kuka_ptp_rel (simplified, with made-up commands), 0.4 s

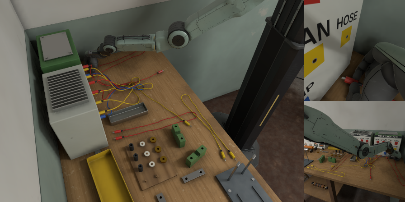R joints 15 45 39 -20 -46 67, 864 -225 -3, 36 18 -91, 44 -90 -1, 0, tips 22 43 127, 25 68 130, 8 53 81, -14 49 72. Torso joints 651. Base. Camera 647 813 827, -10 -66 -74, -99 15 -1

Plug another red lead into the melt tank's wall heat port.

PTP_REL {A1 -0.12, A2 -3.14, A3 12.46, A4 0.91, A5 -9.54, A6 -1.42}
GRIP(0.3)
SET_thumb({thumb_x 1.1, thumb_y 1.3, thumb_z 0.1})
SET_index({index_x 1.1, index_y -1.9, index_z -0.6})
SET_middle({middle_x 0.1, middle_y 1.0, middle_z -3.8})
SET_ring({ring_x 0.0, ring_y 1.1, ring_z -3.8})
